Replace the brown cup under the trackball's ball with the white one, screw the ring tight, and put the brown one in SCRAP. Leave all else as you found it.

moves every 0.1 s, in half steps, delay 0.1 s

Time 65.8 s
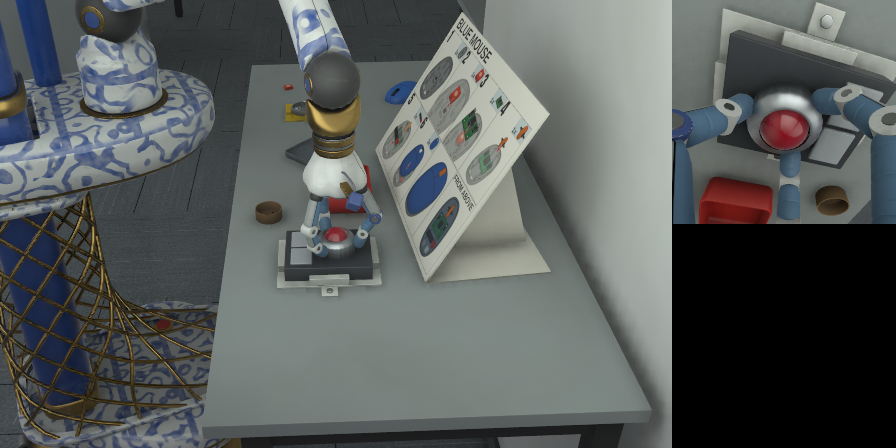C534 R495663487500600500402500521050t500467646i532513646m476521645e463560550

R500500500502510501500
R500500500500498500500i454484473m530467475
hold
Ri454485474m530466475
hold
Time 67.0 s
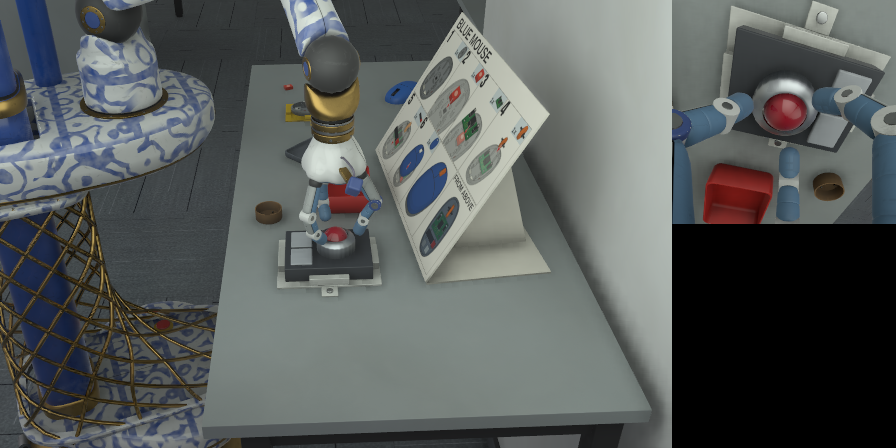C534 R495656488500600499402500518053t500465646i532514646m474521646e462557552

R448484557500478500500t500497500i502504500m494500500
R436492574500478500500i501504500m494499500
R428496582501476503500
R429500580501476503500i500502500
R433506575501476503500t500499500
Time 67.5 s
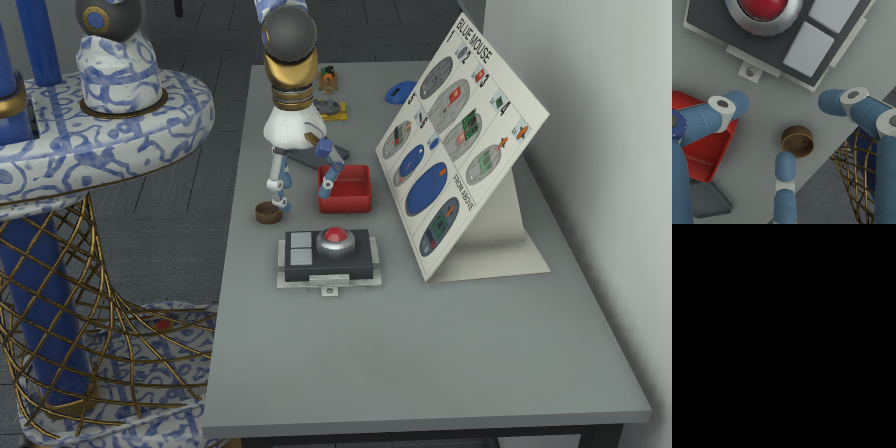C534 R481653504501600500400501499061t500462646i534518646m467520646e451541562

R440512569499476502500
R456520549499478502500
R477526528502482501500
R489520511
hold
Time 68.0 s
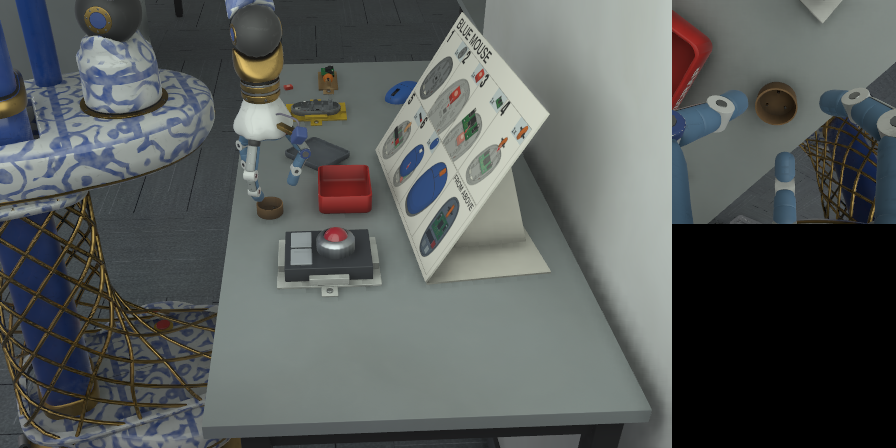C534 R467658520500600500402500478062t500461646i534519646m467520646e441534567

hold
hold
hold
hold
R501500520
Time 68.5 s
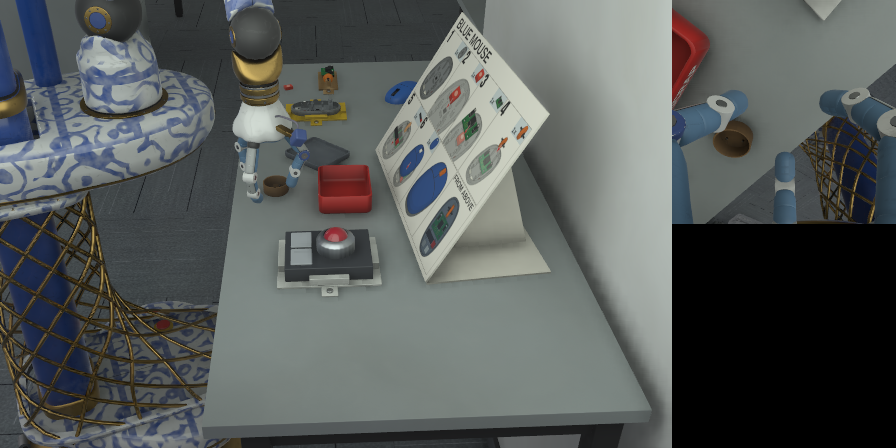C534 R467658520500600500403500478062t500461646i534519646m467520646e442534567

R503500542
R503500559
R503502565
R501510558
R502520546
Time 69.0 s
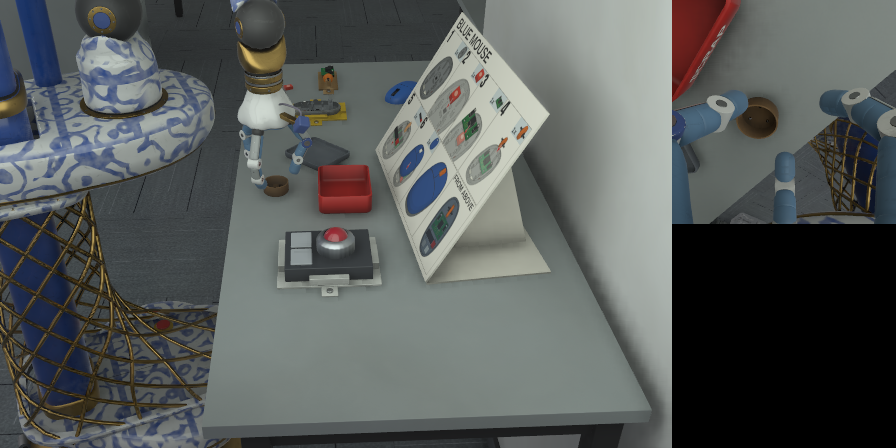C534 R467659533500600500403500478062t500461646i534519646m467520646e439532573

R502534524
R499544508
R500540500
R500528500
R500512500
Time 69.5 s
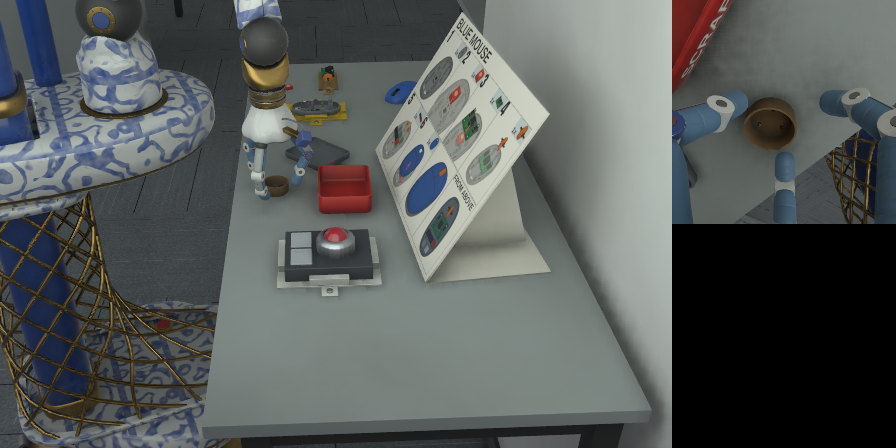C534 R468668537500600500403500478062t500461646i534519646m467520646e444535572

hold
hold
R500500500
R500498500
R500486500
R500472500
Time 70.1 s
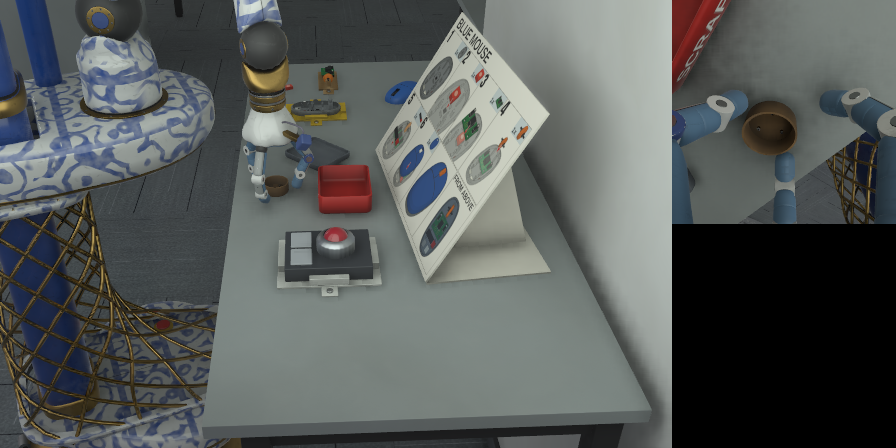C534 R468669537500600500403500478062t500461646i534519646m467520646e445536571

R500462500
R500458500
R500464500
R500474500
R500486500
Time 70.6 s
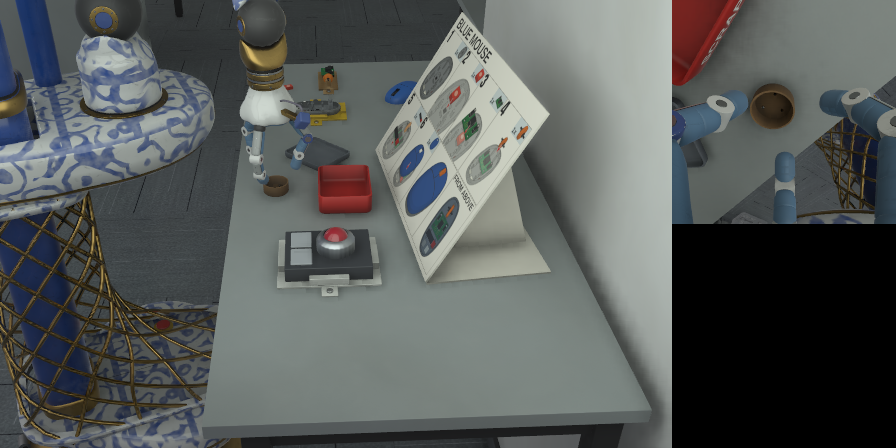C534 R467659538501600500402501478062t500461646i534519646m467520646e438531575

R501496498499498502500
hold
hold
R502512511
R503528520
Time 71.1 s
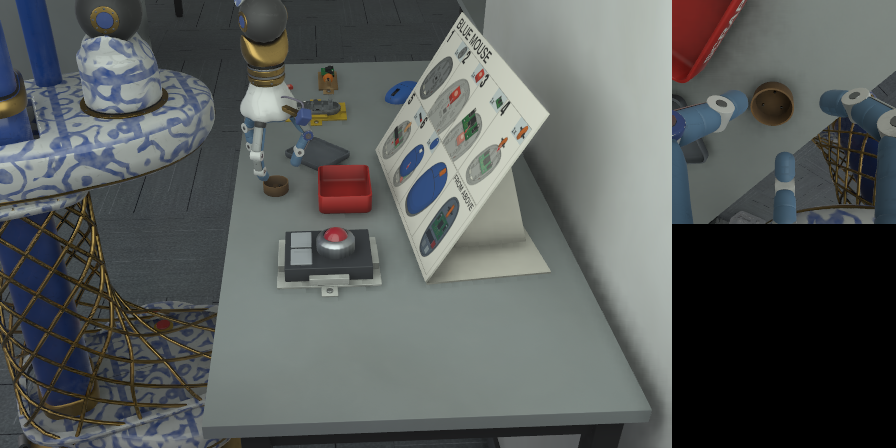C534 R468658538500600500403500477062t500461646i534519646m467520646e437531576

R502540518
R500542511
R500536504
R501524503
R500512500
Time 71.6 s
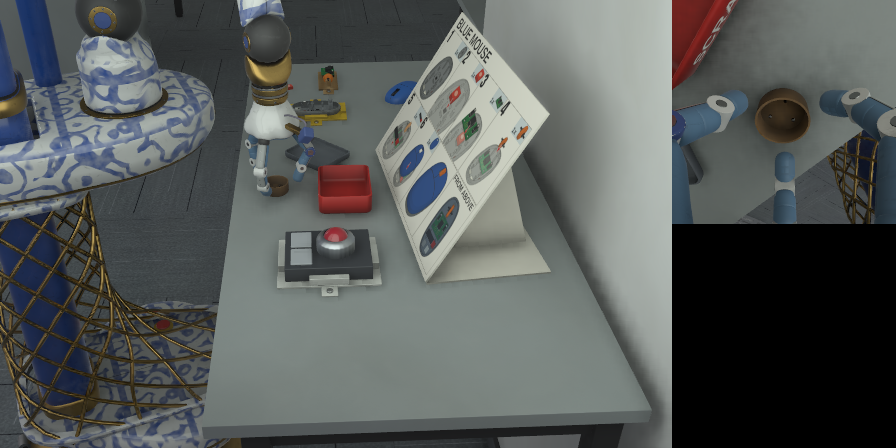C534 R468668541499600500403499477062t500461646i534519646m467520646e444535575

hold
hold
hold
Rt500504500i496498500m503497500
hold
Rt500504500i496498500
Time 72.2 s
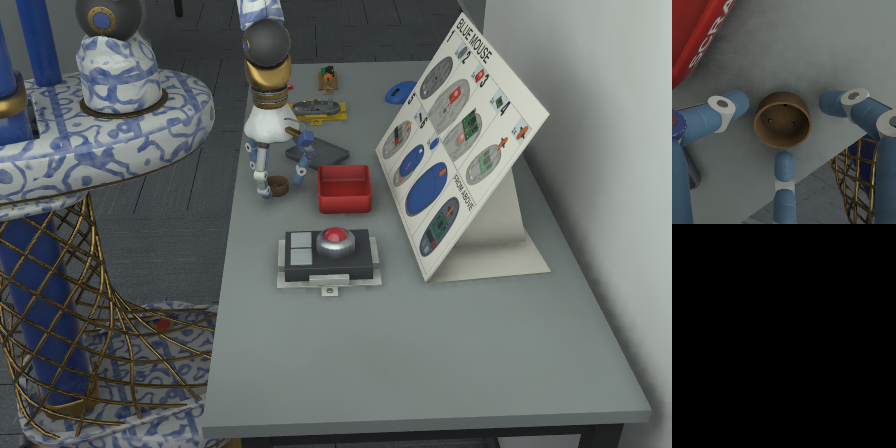C534 R468669541500600500403500477058t500463646i532519646m468519646e445536574

Rt500504500i496498500m503498500
Rt500504500i496498500m503498500
Rt500504501m503498501
Rt500504501i497498501m503498501
Rt500504500i497498500m503498500
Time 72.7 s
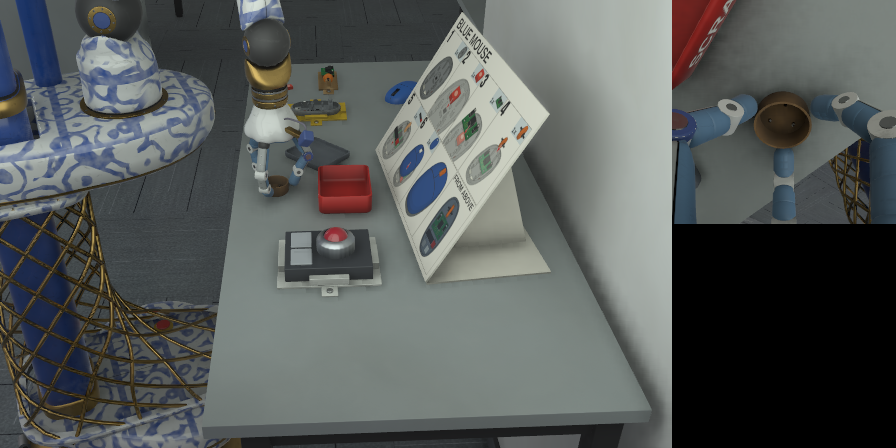C534 R468669541500600500403500477047t500469647i527516646m472516646e445536574

Rt500506500i496497500m505498500
Rt500506500i495497500m505498500
Rt500502499i498499499m502499499
Rt500505498i492495497m507495497
Rt500509496i487492494m512492494
Rt500511496i486492494m514492494
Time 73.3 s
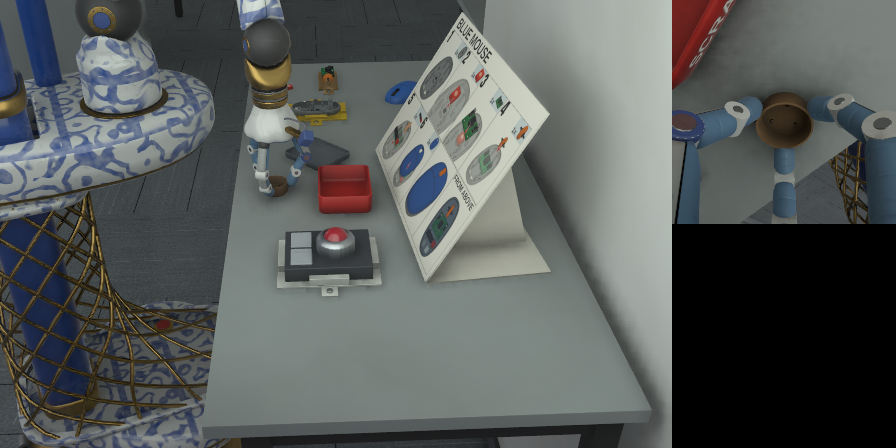C534 R468669541500600500403500477041t500473647i524514647m475515647e445536574

R502484501500502500500
R502458501t500511496
R510440497500506500500
R526438493500510500500
R552450488500512500500
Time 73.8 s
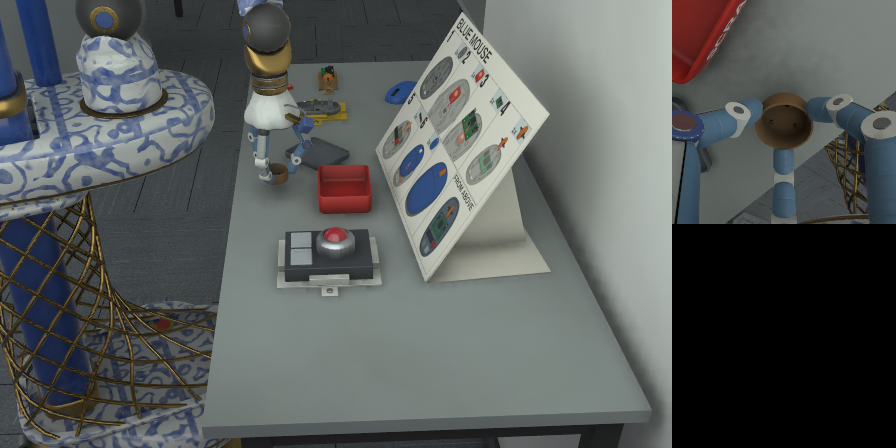C534 R468663541500600500402500478039t500473646i524514646m475514646e440532577

R577468484500512500500
R591488481500512500500
R593502482500512500500
R577512484500512500500
R550522491500510500500
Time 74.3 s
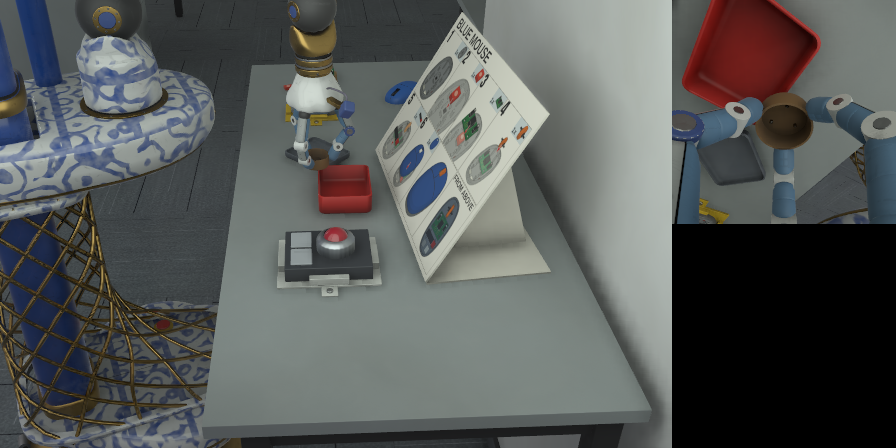C534 R489654536500600500400500491039t500473646i524514646m475514646e448537581

R527520495501506498500
R510510497501504498500
Re497498492
R500500500
hold
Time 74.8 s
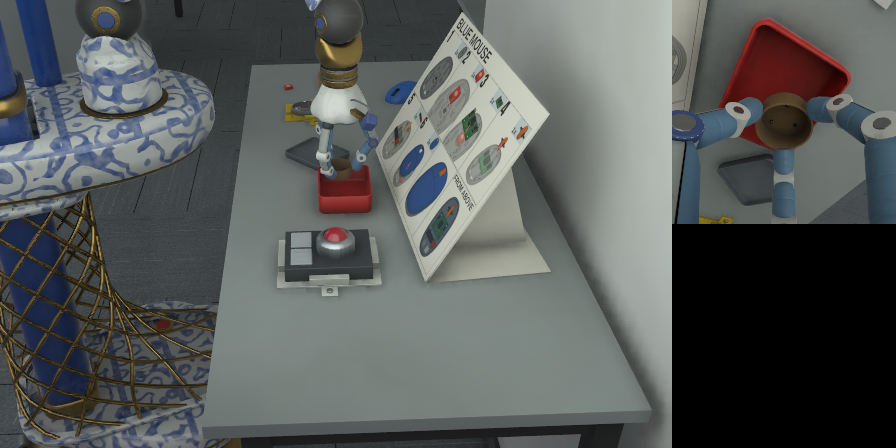C534 R496658535499600500400499496039t500473646i524514646m475514646e454543580

hold
R501516498
R501534496
R501542498
R498540499
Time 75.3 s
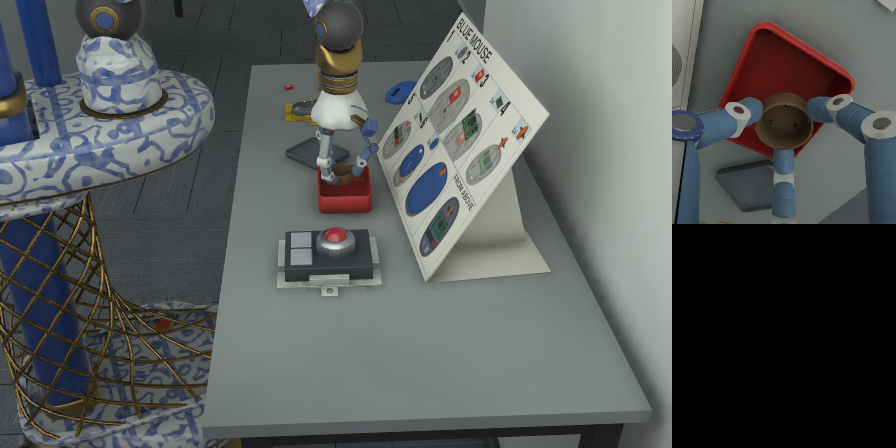C534 R497661535500600500400500496039t500473646i524514646m475514646e456544579

R498530499
R500520500
R500510500
hold
hold
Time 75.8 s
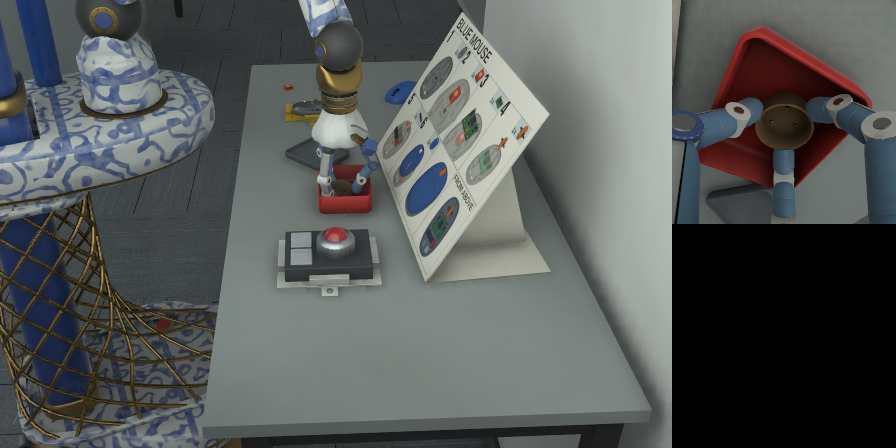C534 R497668535500600500400500496039t500474646i523514646m475514646e459548577

Rt500505498i493496498m507496498
Rt500499500i500500501m501500500
Ri501500500m499500500
Rt500499500i501501500m499501500
Rt500498500i502501499m498501500
Rt500497500i502501500m498501500
Ri502501500m498501500
Rt500498500m499501500
R500492500m501500500
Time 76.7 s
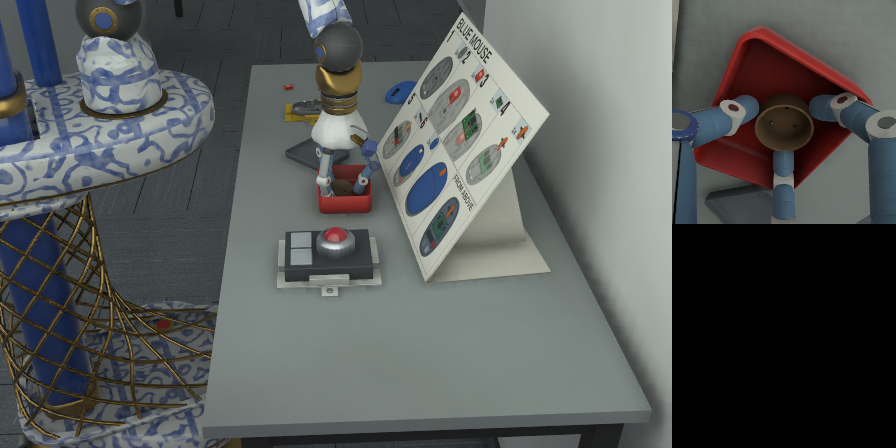C534 R497669534500600500400500496046t500469647i527515646m472516646e459548577

R500480500t500499500i501501500m501500500
R500464500
R502454501
R497440501500498500500
R492424499
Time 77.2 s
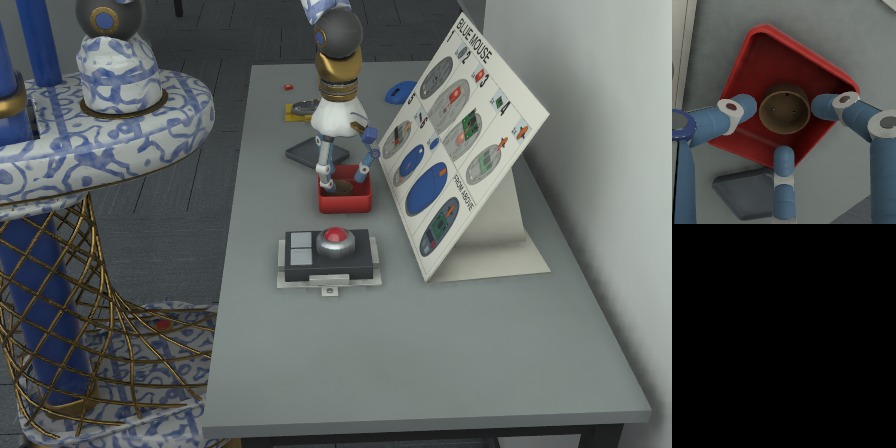C534 R497663535500600500400500496048t500468647i528516646m472516646e456545578

R479416499
R462420498
R454434498
R458450497
R470468499
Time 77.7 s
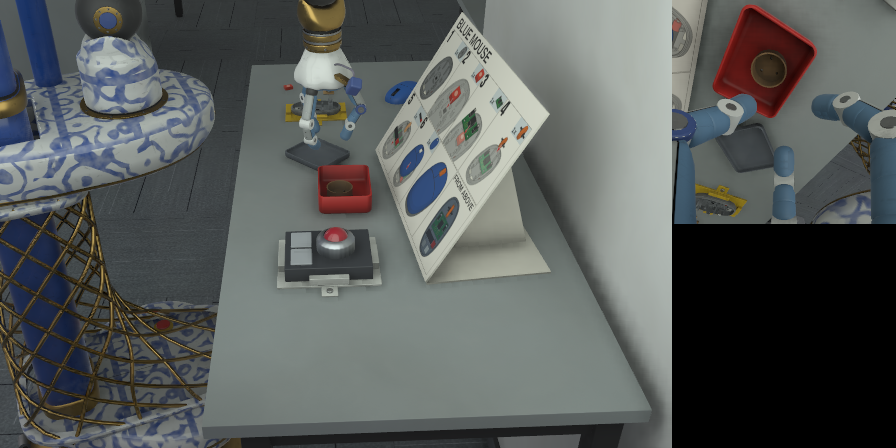C534 R489641534501600500400501495048t500468647i528516646m472516646e441533581

R487486499
R496498499
hold
hold
hold
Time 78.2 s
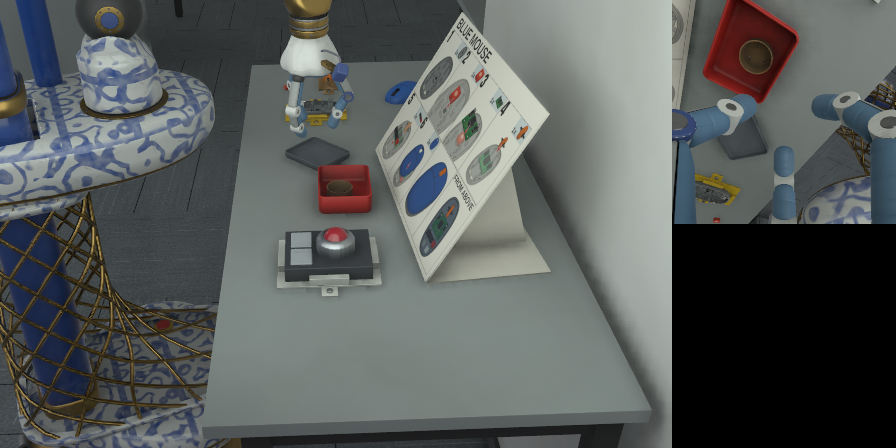C534 R485637534500600500400500495048t500468647i528516646m472516646e436530581

hold
hold
hold
hold
hold
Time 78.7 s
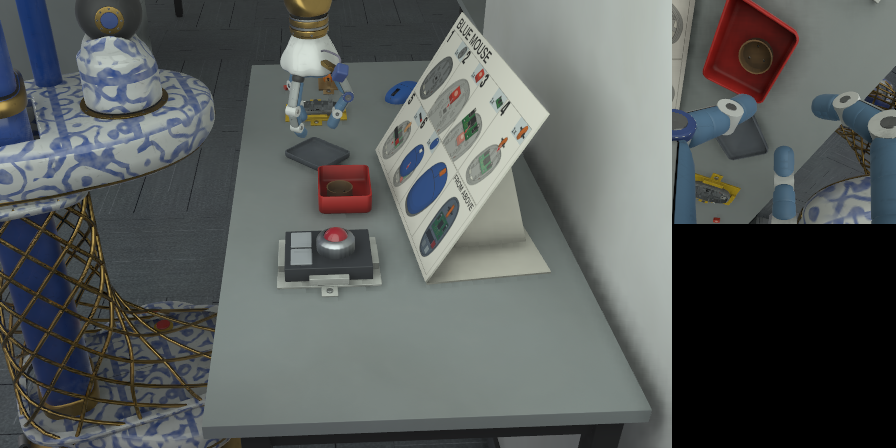C534 R485637534500600500400500495048t500468647i528516646m472516646e436530581

hold
hold
hold
hold
hold
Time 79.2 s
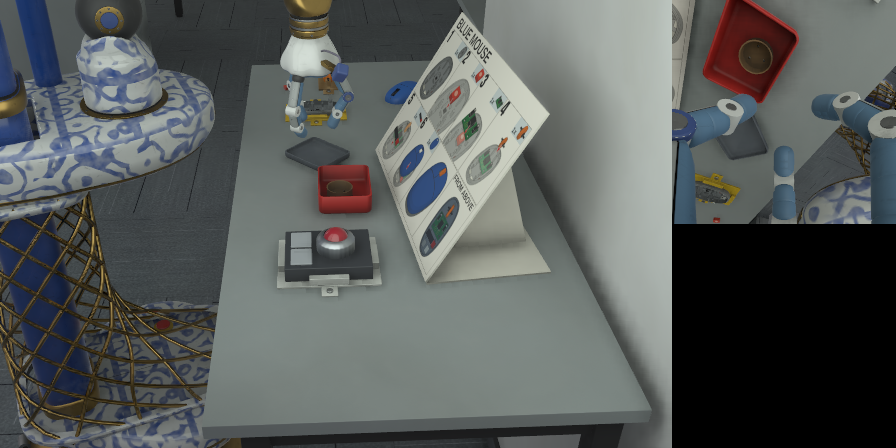C534 R485637534500600500400500495048t500468647i528516646m472516646e436530581

done
